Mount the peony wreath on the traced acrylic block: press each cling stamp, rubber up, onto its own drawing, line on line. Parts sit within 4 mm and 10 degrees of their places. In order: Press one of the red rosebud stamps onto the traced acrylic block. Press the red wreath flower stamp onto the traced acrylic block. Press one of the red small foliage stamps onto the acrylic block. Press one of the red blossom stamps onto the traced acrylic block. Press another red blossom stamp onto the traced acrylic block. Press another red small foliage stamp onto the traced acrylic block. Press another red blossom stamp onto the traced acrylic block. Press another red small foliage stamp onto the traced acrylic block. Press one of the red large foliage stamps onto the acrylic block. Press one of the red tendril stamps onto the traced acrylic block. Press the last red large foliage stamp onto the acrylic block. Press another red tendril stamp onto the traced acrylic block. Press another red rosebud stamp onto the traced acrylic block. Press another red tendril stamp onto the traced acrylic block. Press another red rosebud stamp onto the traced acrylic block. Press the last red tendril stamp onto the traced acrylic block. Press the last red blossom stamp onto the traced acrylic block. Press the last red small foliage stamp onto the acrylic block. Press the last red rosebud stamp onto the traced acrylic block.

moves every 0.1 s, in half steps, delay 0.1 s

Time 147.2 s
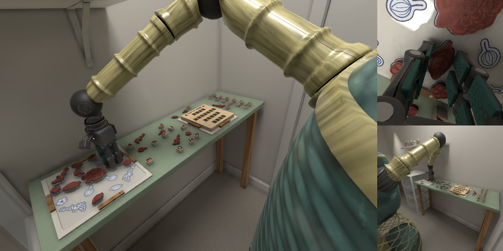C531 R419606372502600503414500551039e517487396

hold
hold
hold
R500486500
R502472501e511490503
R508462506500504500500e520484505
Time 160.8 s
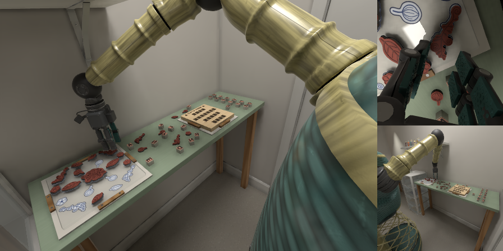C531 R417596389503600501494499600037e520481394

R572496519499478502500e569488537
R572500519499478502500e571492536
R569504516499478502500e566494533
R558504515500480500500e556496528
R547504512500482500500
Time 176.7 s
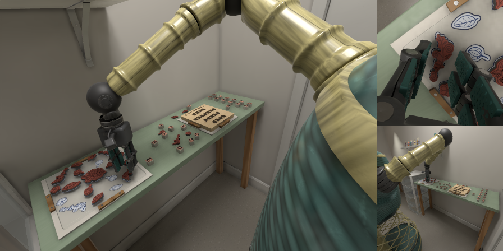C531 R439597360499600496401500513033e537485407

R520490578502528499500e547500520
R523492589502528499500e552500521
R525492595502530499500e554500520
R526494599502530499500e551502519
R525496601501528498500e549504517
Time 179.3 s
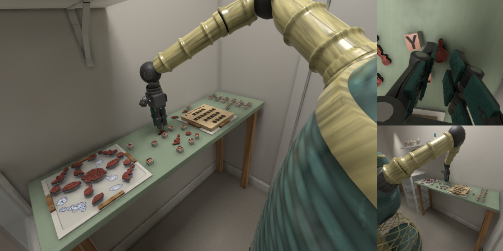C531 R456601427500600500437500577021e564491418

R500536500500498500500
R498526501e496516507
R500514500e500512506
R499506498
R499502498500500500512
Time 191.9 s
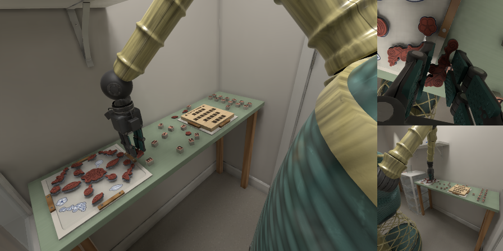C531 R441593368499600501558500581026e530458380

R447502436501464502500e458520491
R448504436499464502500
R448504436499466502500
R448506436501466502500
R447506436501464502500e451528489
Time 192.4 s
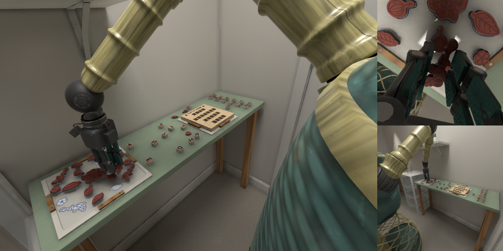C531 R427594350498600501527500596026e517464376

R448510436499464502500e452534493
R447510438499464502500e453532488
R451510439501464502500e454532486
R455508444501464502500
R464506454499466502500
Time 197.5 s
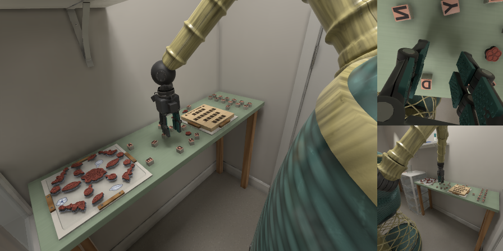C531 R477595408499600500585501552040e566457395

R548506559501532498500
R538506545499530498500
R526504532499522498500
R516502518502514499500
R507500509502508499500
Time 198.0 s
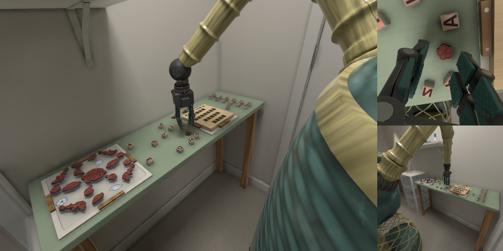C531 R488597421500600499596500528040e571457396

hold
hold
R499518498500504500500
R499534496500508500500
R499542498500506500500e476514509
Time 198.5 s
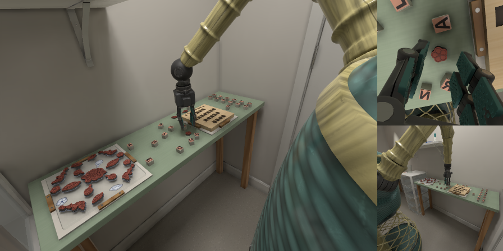C531 R489600422500600500597500523040e568458396

R499540498500504500500e479516512
R501532498e482514509
R501524498e487510506
R500514500e493506504
R500506500e496502501
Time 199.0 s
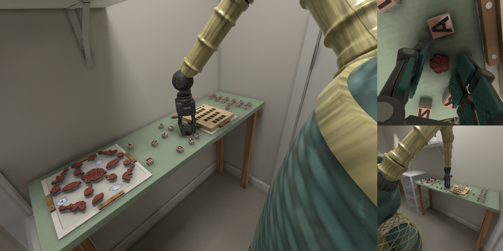C531 R489609421500600500598500521040e564462398

Re498500501
hold
R500500500502500499460
hold
R499500498500500500500
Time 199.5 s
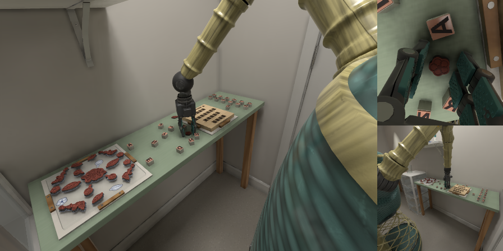C531 R489610421500600500598500521034e563461398

hold
hold
hold
R500484500
R498470501
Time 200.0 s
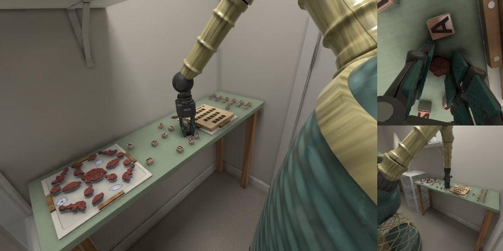C531 R489609421500600500598500521026e564461398

R497458497e524486491
R493452491
R480456481500498500500
R464464469500496500500
R449478452500494500500e465488481
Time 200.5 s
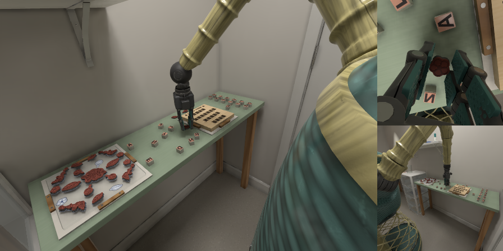C531 R486598418500600500598500522026e566456393

R437488441500494500500e452490478
R429492433502494499500e440492473
R423490426501494502500
R422490424501494502500
R423492426501494502500e435496469
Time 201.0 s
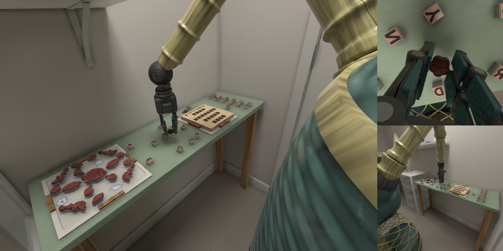C531 R467595401500600501596500527026e549453385

R421494427500494500500e435500470
R421494427500494500500e435502469
R422496424501494502500e436504466
R422496424501494502500
R423500426499494502500
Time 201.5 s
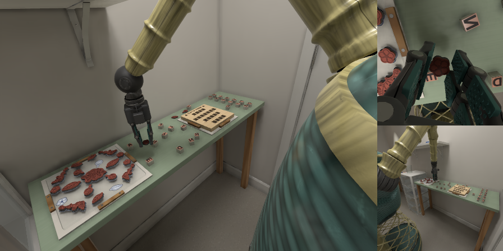C531 R446593381500600503595499533026e530454375

R421502427499494502500
R423504426501494502500e438518464
R423504426501494502500e438520464
R423506426501494502500e437522460
R423506426501494502500e436524458
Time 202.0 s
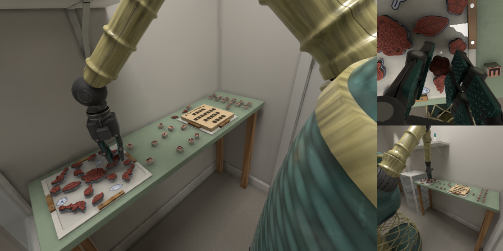C531 R424594361499600503593500538026e512458364

R422510424500494500500e436528458
R423510426501494502500e438528457
R428510431501494502500e444528458
R434508438501494502500e449528460
R445506447501494502500e460526468
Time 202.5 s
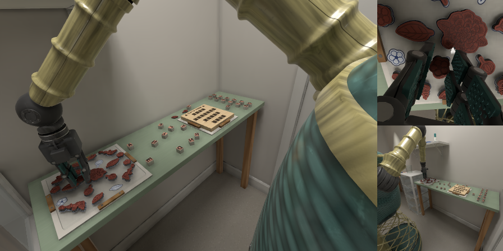C531 R403597341499600503590499543026e496466352

R457506460501496502500
R471504473501496502500
R482502482
R491502492
hold
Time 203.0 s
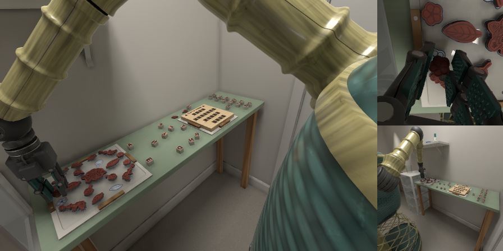C531 R394598332498600504589500546026e490470347

hold
hold
R499512498
R499524498
R501530498
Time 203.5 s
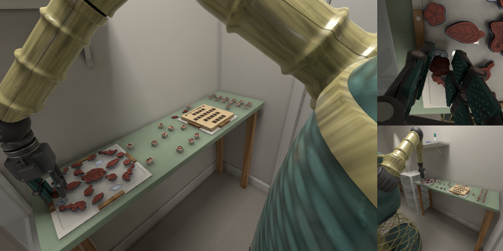C531 R394600332498600504589500546026e489471347

R501524498
R500518500
R500514500
R500512500
R500510500
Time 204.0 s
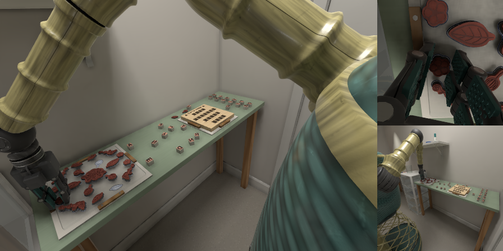C531 R394606332498600504589500546026e487473346

R500506500
R500502500500500500511e503502510
Re503502510
hold
hold
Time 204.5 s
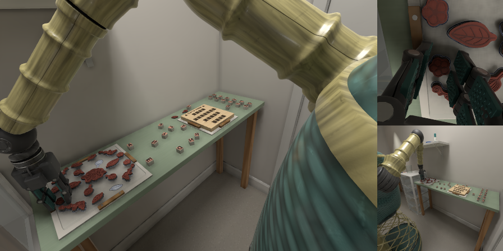C531 R394606332498600504588500547037e487474348

hold
hold
R500486500
R501472502
R507462509500506500500
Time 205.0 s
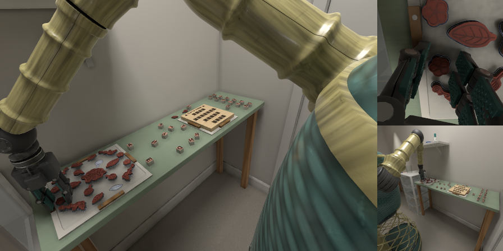C531 R394604332498600504589500547037e488472348

R515462517500512500494
R526472532500520500500
R536486546500526500500
R545492562498528499500e534478526
R551492571498528499500e539478535
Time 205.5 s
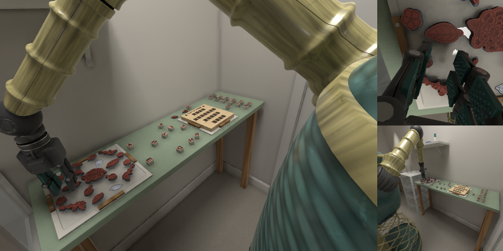C531 R401597340499600504595500531031e496465350

R557492577500528500500e542476532
R557490577500530500500e544474529
R558492579499530498500e542478530
R556492582499528498500e542480530
R557494584499528498500e542484530
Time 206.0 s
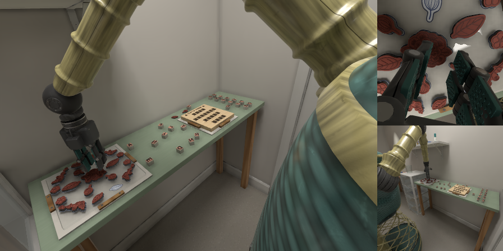C531 R416595362500600503600500503031e508458359

R555494584500528500500e539486528
R553494585500528500500e539488528
R553496585499528498500e537492529
R552496587499528498500e533496530
R550498588500530500500e533496530
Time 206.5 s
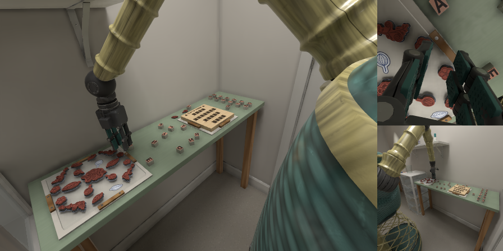C531 R432593385500600502597500477031e520456368

R548500588502530499500e532500531
R547502591502528499500
R545502593500528500500
R545502593500528500500
R543504594500528500500e524512533
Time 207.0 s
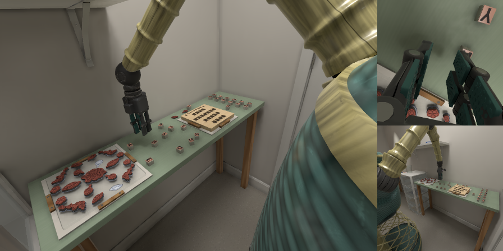C531 R445593410500600501587500451031e528457377

R541504594500528500500e523516537
R542506596499528498500e521518536
R540506597502530499500e518520534
R540508597502530499500
R538508597500528500500
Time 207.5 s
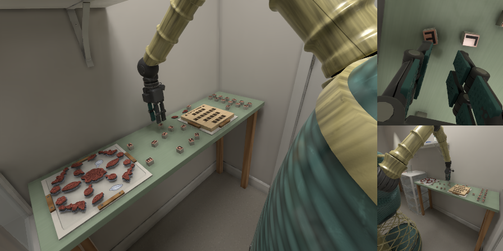C531 R456595437501600500570500429031e534463387

R535506594500528500500
R532508584502528499500
R526506570502526501500e509522524
R522504554501524502500e508520523
R515502537500518500500e501514512
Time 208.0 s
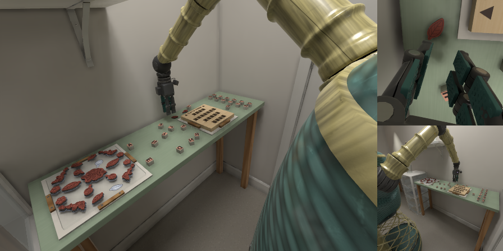C531 R465597460500600500549500413031e537470395

R506500521502512499500e497508505
R502500508
hold
hold
hold
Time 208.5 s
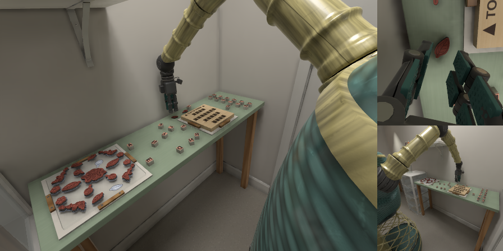C531 R467597464500600500542500409031e537471396

hold
hold
hold
R499498498
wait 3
R500516500
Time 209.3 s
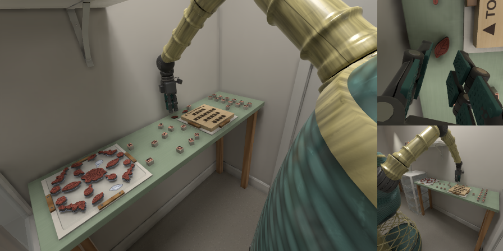C531 R467597464500600500543500409031e537470396

R501532502500502500500
R502542501
R502542499
R500532500
R499522498
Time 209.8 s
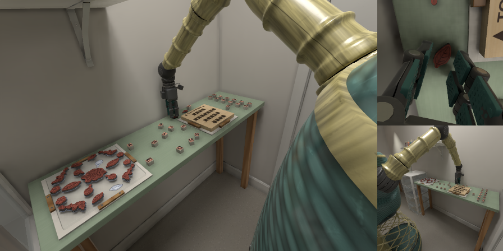C531 R467607464500600500542500409031e534475398

R499514498
R500506500
R500502500
R499500498500500500469
hold
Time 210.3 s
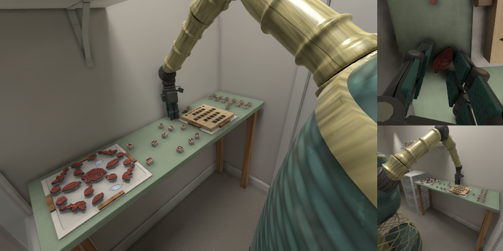C531 R467609464500600500542500409029e533477399

hold
hold
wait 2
R500486500
R500470500
R499456496e514478492
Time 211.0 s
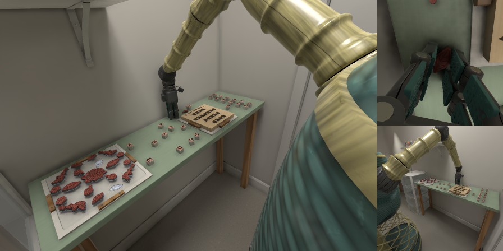C531 R467607464500600500542500409019e534475398

R497452490e515474487
R493456475500498500500e509470481
R486466456500496500500
R480476435500496500500
R477486417498496501500
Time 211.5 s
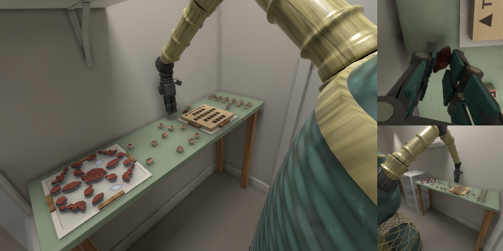C531 R465597457499600500544501410019e535466391

R473490406498494501500
R472490400498494501500e487466456
R471490398498496501500e487466456
R471490398498496501500e485470454
R469492397498494501500e482472451
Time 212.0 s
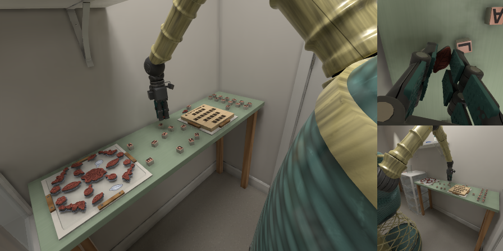C531 R457594431499600500547500412019e531456378

R469494399498494501500e480474452
R469494399498496501500e480476452
R471498398498496501500e480480452
R471500398498494501500e478482452
R471500398498494501500e478482450
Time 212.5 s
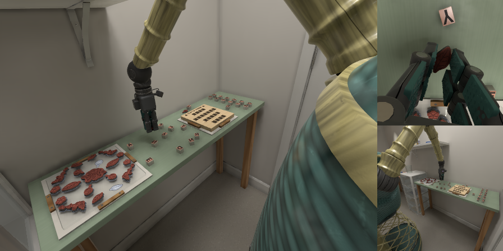C531 R449593403499600499552500414019e524450364

R471502398499496502500e476486451
R471504398499496502500e476488451
R471504398498494501500e474492451
R471506398498494501500e474496451
R471508398498494501500e473496449
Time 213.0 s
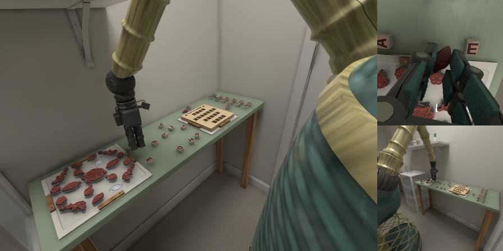C531 R441594375498600499556500417019e516447349

R469508399e471498450
R473510404498496501500
R475510413499494502500
R480508429499494502500
R484506442498496501500
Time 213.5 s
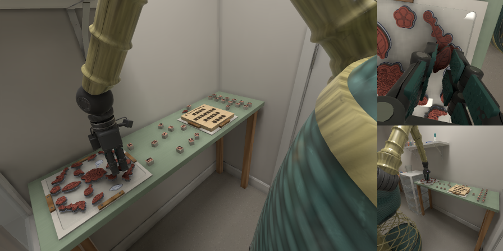C531 R433597349497600498560500420019e509447335

R489504462
R493502477498498501500
R497500490
hold
hold
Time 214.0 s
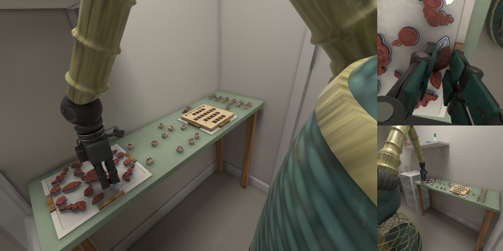C531 R431598342497600497562500421019e507447332

hold
hold
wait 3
R502514501
R503528503
R501530502500502500500e483516507
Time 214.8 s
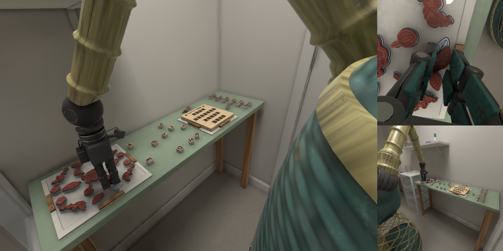C531 R431601342497600497562500421019e506449333

R501524502e487514506
R500518500e490510503
R500514500e492508502
R500512500e492506502
R502510499e492504502
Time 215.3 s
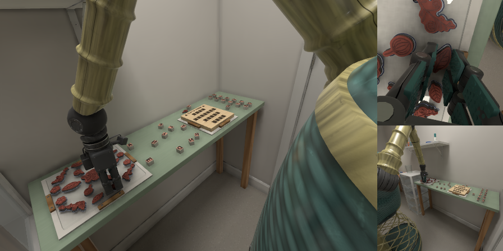C531 R431606342497600497561500421019e503451334

R502504499e498502501
R502500499500500500511e502500499
Re502500499
hold
hold
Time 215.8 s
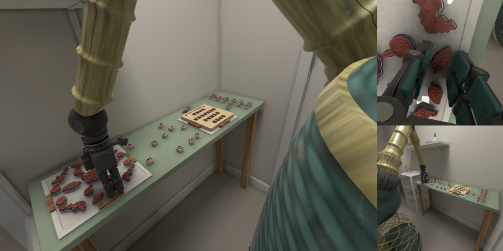C531 R432606342497600497561500421030e503451334

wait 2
R500486500
R501472502
R503462510
R507462523500500500506
R514474544e529486527
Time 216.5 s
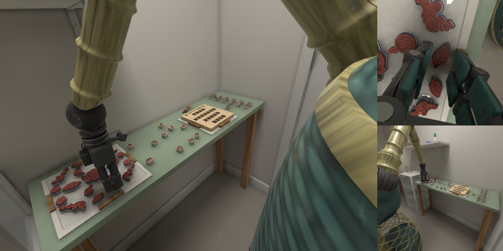C531 R432599344497600497561500421030e508448334

R521488560e527494542
R528492575502498499500e527498551
R533492588e530498554
R536492596501498498500e533500557
R535492600501496498500
